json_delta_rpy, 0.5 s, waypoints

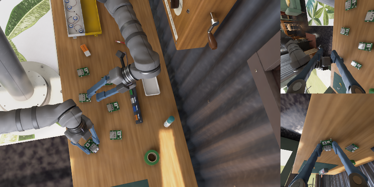R 678 -50 20, 41 0 -91, 0 100 0, 38. L 584 77 187, -40 -59 -70, 56 45 -70, 30. Camera 842 -194 1165, -13 37 -92, 77 63 14

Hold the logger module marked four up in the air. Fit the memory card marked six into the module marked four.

{"right": {"position": {"x": 0.0, "y": 0.0, "z": -2.0}, "grip": 0.44}, "left": {"position": {"x": 0.0, "y": 0.2, "z": 0.7}, "rotation": {"roll": 0.0, "pitch": 0.1, "yaw": 0.0}}}
